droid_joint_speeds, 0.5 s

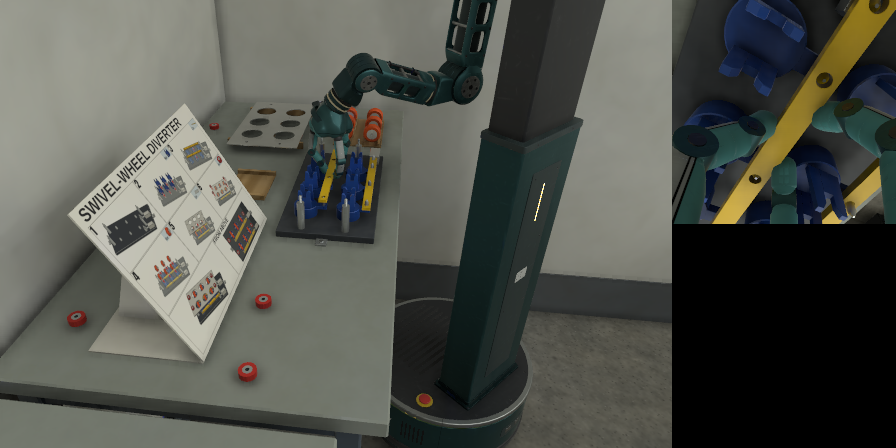R joints -75 -4 113 -22 -76 -148, 202 309 65, 1 -1 -100, -74 -67 0, 31, tips 0 -14 154, 25 14 153, -25 14 152. Torso joints 811. Base. Camera -655 1026 632, 64 -54 -55, -65 -76 1

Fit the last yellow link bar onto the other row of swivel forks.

[0.00, -0.01, -0.09, -0.01, 0.09, 0.04, 0.89, 0.000, 0.000, 0.000, 0.000, 0.000, 0.000, 0.000, 0.000, 0.000, 0.000, 0.000, 0.000, 0.000]
